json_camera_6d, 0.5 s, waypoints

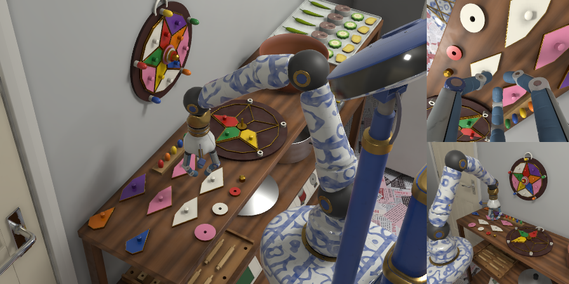R -36 78 1777, 2 74 68, -91 -27 32, 22, tips 0 -19 147, 17 9 147, -17 9 147. Base. Camera 2179, 0 -73 -68
{"arm": {"position": [-0.036, 0.078, 1.777], "rotation": [-0.422, 0.620, -0.661, -0.907, -0.272, 0.323], "gripper": 0.022, "thumb": [0.000, -0.019, 0.147], "index": [0.017, 0.009, 0.147], "middle": [-0.017, 0.009, 0.147]}, "base": [0.000, 0.000, 0.000]}

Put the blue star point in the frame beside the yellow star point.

{"arm": {"position": [-0.152, 0.175, 1.674], "rotation": [-0.499, 0.587, -0.638, -0.867, -0.332, 0.373], "gripper": 0.021, "thumb": [0.000, -0.019, 0.147], "index": [0.017, 0.009, 0.147], "middle": [-0.016, 0.009, 0.147]}, "base": [0.000, 0.000, 0.000]}
